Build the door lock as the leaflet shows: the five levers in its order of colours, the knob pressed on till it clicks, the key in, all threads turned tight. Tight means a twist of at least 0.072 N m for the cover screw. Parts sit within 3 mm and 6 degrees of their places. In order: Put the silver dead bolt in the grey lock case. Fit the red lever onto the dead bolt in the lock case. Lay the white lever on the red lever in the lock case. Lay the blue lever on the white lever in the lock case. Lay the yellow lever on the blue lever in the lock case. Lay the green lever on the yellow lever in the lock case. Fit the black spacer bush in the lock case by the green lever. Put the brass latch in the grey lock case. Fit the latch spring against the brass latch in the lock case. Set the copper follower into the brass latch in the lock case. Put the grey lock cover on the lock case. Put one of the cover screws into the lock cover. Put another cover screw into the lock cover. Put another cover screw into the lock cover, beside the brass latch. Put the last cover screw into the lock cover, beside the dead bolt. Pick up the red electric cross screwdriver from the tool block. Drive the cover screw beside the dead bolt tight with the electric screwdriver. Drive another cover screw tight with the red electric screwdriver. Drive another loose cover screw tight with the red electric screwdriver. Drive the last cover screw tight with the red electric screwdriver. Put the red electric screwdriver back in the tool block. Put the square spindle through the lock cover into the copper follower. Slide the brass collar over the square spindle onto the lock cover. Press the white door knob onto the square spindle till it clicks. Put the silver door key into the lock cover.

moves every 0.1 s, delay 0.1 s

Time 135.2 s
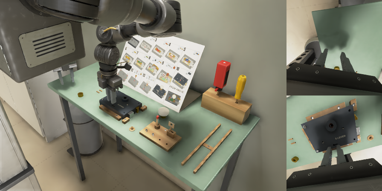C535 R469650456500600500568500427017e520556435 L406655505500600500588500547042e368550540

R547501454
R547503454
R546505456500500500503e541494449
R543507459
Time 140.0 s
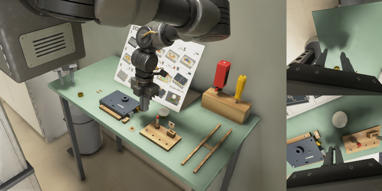C535 R500648445500600500568500427008e544550414 L406655505500600500588500547042e368550540

R489506535e478501525
R492505525
R496504514
R498503505
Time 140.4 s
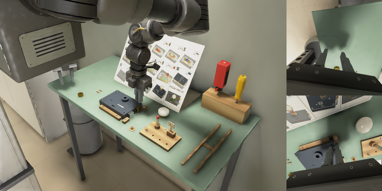C535 R495651461500600500568500427008e534551425 L406655505500600500588500547042e368550540

hold
R500500500
hold
hold
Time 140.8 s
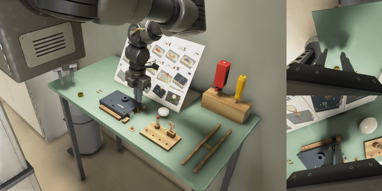C535 R495652462500600500568500427008e533551426 L406655505500600500588500547042e368550540

hold
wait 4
R501500499
hold
hold
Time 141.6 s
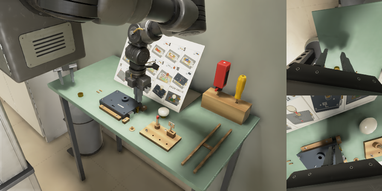C535 R495652462500600500568500427008e533551426 L406655505500600500588500547042e368550540

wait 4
R500502500
R500504500
R500506500
R500507500
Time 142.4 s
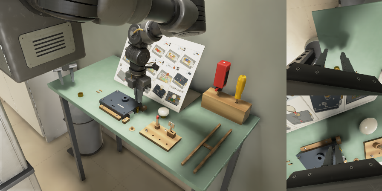C535 R495653462500600500568500427008e533552426 L406655505500600500588500547042e368550540

R500506500
hold
R500501500
hold
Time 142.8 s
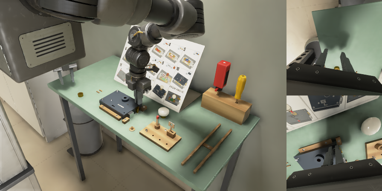C535 R495655462500600500568500427008e532553426 L406655505500600500588500547042e368550540

hold
R500500500500500500510
R500500500500500500506
hold
hold
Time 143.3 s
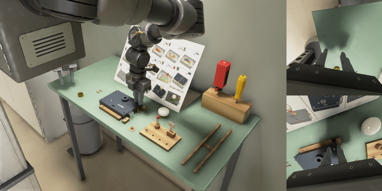C535 R495655462500600500568500427017e532553426 L406655505500600500588500547042e368550540

hold
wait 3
R500497500
R500494499
R501492497
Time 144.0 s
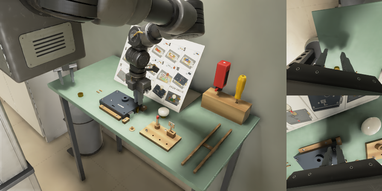C535 R495654462500600500568500427014e532553426 L406655505500600500588500547042e368550540

R502491493
R503492484
R505495474500500500503
R509500462
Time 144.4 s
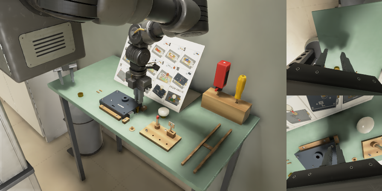C535 R495651459500600500568500427014e535551424 L406655505500600500588500547042e368550540

R510503453500500500505
R511505446
R511506445e522504462
R510508452e518504466
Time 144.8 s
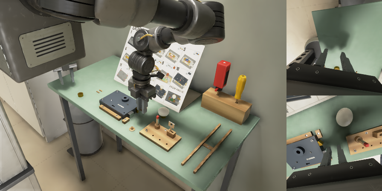C535 R499652441500600501568500427019e544553411 L406655505500600500588500547042e368550540

R508508463
R505506475
R503503485
R501502493
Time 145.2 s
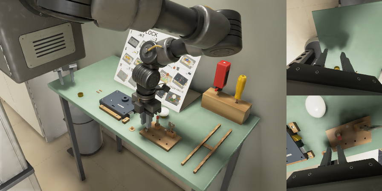C535 R503655424500600501568500427019e551554399 L406655505500600500588500547042e368550540

hold
hold
hold
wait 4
R500502500
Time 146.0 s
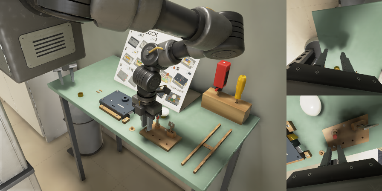C535 R503655423500600500568500427019e551555397 L406655505500600500588500547042e368550540

R500505500
R499509500
R500510500
R500507500
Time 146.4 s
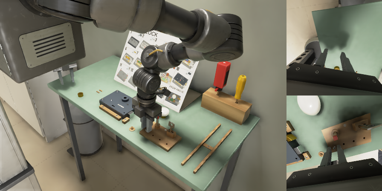C535 R503658423500600500568500427019e550556397 L406655505500600500588500547042e368550540

hold
hold
R500500499500500500481
hold
hold
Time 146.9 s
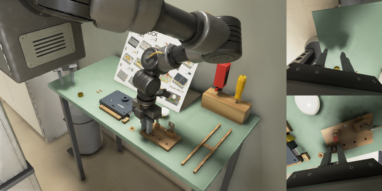C535 R503659423500600500568500427019e550557397 L406655505500600500588500547042e368550540

R500500500
hold
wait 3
R500498500
R500495500
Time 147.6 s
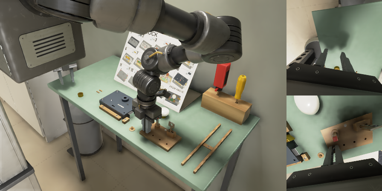C535 R503659423500600500568500427008e550557397 L406655505500600500588500547042e368550540

R498491502
R495489505
R488490512
R482491519
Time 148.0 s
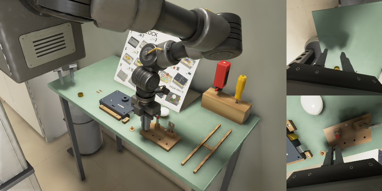C535 R502655424500600501568500427008e550556398 L406655505500600500588500547042e368550540

R474492527
R468492532
R466493533e471499543
R468494531
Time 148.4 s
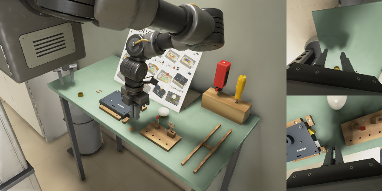C535 R490652435500600500568500427008e543556412 L406655505500600500588500547042e368550540

R474497526
R481499519
R490501510
R496501504
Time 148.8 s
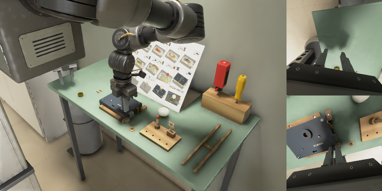C535 R480651445500600500568500427008e532556424 L406655505500600500588500547042e368550540

hold
hold
hold
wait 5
R500502500
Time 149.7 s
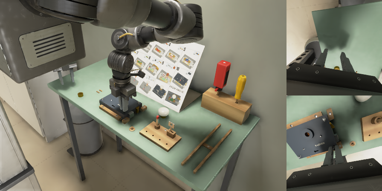C535 R480651446500600500568500427008e531556425 L406655505500600500588500547042e368550540

R500504500
R500507500
R500509500
R500507500
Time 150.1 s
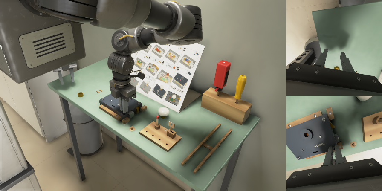C535 R480653446500600500568500427008e531557425 L406655505500600500588500547042e368550540

R500503500
R500501500
hold
hold
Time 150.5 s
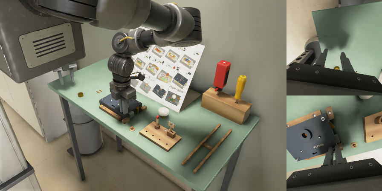C535 R480655446500600500568500427008e531559424 L406655505500600500588500547042e368550540

R500500500500500500510
R500500500500500500506
hold
hold
hold
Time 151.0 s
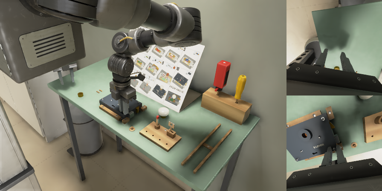C535 R480655446500600500568500427014e531559424 L406655505500600500588500547042e368550540

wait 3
R500496500
R501490500
R504480501500501500500
R510472501500504500506
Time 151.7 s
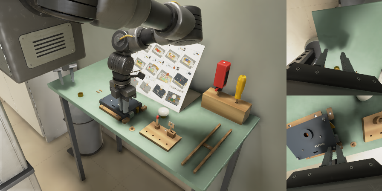C535 R480652446500600500568500427014e531558425 L406655505500600500588500547042e368550540

R519468503500508500500
R530467505500512500515e522465493
R543467507500518500500e528460486
R553467508500522500513
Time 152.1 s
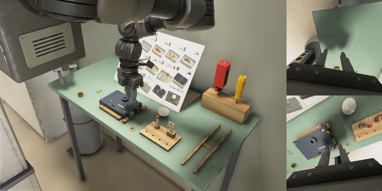C535 R490638448500600501557500418029e538547423 L406655505500600500588500547042e368550540

R561467510499526501500
R567466511500528500511
R570466511500529500500e523468470
R569467511500529500505e517463477
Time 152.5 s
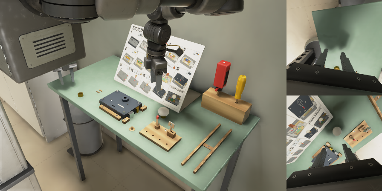C535 R519623452500600501517500402053e553529408 L406655505500600500588500547042e368550540

R570466512500530500500e513464482
R568466512500529500500e509470485
R569466512500529500500e503469493
R568470511500528500500
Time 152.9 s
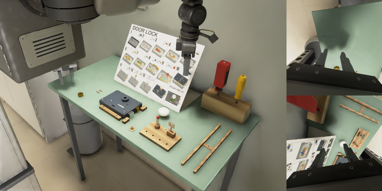C535 R549609458500600500474500403058e557515402 L406655505500600500588500547042e368550540

R565477511500527500500
R559488510500525500503
R549497509500521499500
R538504507499516499500
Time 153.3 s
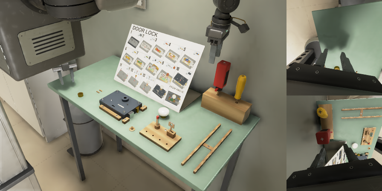C535 R571602461499600501444500417058e555512405 L406655505500600500588500547042e368550539

R525506504499511499500
R515505503500506499500
R507504501500503499500
hold
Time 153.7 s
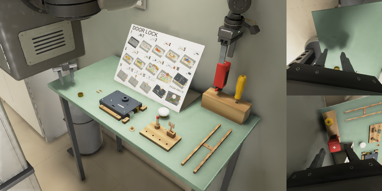C535 R581604463499600500433500426061e551516413 L406655505500600500588500547042e368550539

hold
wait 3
R499500500
hold
hold
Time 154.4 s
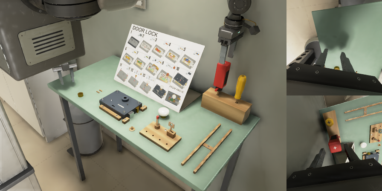C535 R581604463500600500433500426061e551517413 L406655505500600500588500547042e368550540

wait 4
R499502500
R499506499501499500500
R499515499
R500523499
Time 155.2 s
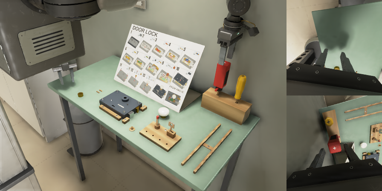C535 R581606463500600501433501425061e551517413 L406655505500600500588500547042e368550540

R500530500
R501532501
R500531500
R500527499
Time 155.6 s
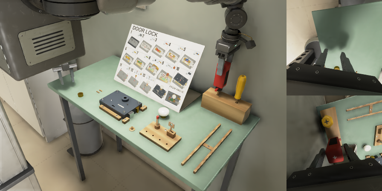C535 R581618463500600501433500425061e549525415 L406655505500600500588500547042e368550540

R500516500
hold
R500500500
R500500500500500499460
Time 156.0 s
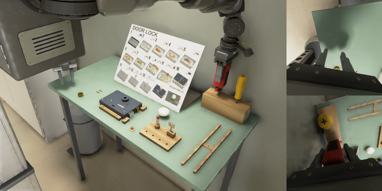C535 R581624463500600501433500425061e547531417 L406655505500600500588500547042e368550540

R500500500500500499460
R500499500500500500460
R500499500500500500460
R500500500500500500460
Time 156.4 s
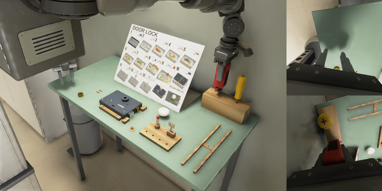C535 R581624463500600501433501425042e548530416 L406655505500600500588500547042e368550540

R500500500500500500490
R500500500500500500490
R500500500500500500490
hold
hold
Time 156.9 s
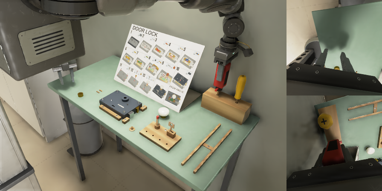C535 R581624463500600501433501425042e547531417 L406655505500600500588500547042e368550539

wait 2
R500495499
R500488499
R500476500
R500468499
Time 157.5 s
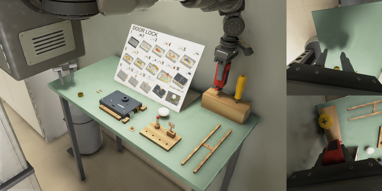C535 R581622463500600501434501425042e548529416 L406655505500600500588500547042e368550540

R499465500
R497470500
R491478498
R483485497
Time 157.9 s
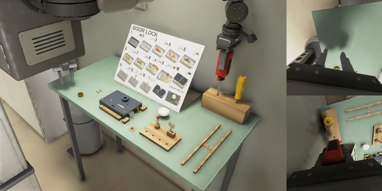C535 R581610463501600501433501425042e551521413 L406655505500600500588500547042e368550540

R473489494e511487481 Le500500500
R462491494e510484481
R451495491e509488482
R442498490e506489487
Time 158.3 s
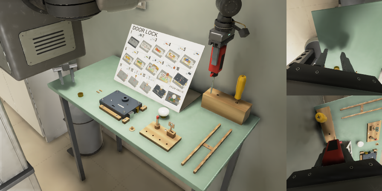C535 R570605461501600501433501425042e555515405 L406655505500600500588500547042e368550540

R437500489e502492494
R433503488e499495501
R434504488
R433505489
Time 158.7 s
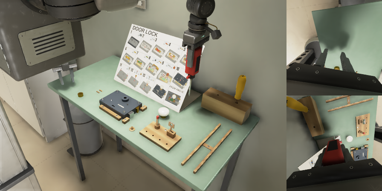C535 R545606457501600501433502425042e556512402 L406655505500600500588500547042e368550539

R433507488499500501500
R433507489e485503528
R433507489e479499535
R433507489e476501538
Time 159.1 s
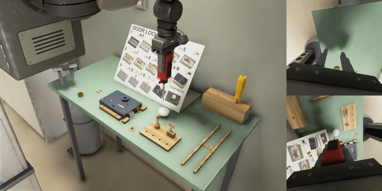C535 R514609451501600501433501426042e550514414 L406655505500600500588500547042e368550539

R438507489e472508538
R446507490e472510535
R456507491
R465506493
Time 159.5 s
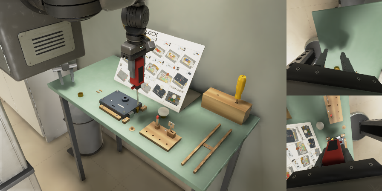C535 R492612448501600500433501426042e542517425 L406655505500600500588500547042e368550540

R476504495e482505517
R485502498e487498512
R493500499e493496506
Re498496502
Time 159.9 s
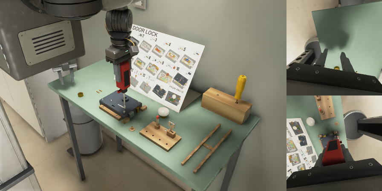C535 R481614445500600500433500426042e534519433 L406655505500600500589500547042e368550539

hold
hold
hold
hold
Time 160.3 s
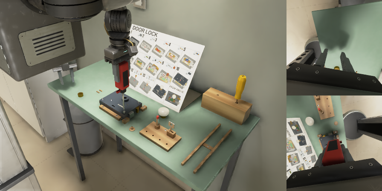C535 R480614445500600500433500426042e533518434 L406655505500600500589500547042e368550540

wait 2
R500501499
R500503499
R500505500
R500507500
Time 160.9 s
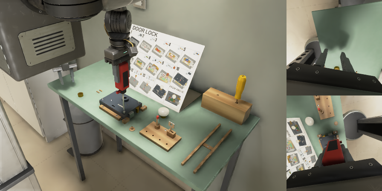C535 R480615445500600500433500426042e533519434 L406655505500600500588500547042e368550540

R499505500
R499502500
hold
hold
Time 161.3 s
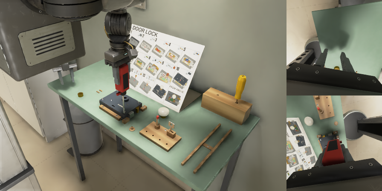C535 R480617445500600500433500426042e533520434 L406655505500600500588500547042e368550540

hold
R500503500 L500500500
R500504500
R500506499
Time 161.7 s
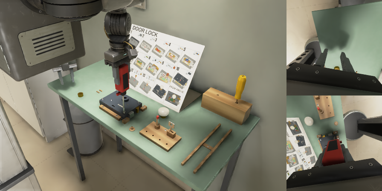C535 R480617445501600500433500425042e533520434 L406655505500600500589500547042e368550540

hold
R500507500
hold
hold
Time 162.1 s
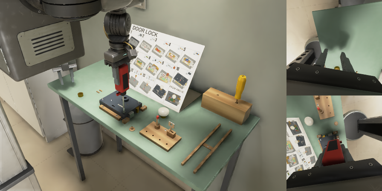C535 R480617445501600500433501425042e533521434 L406655505500600500588500547042e368550540

R501507500
hold
hold
R500507500
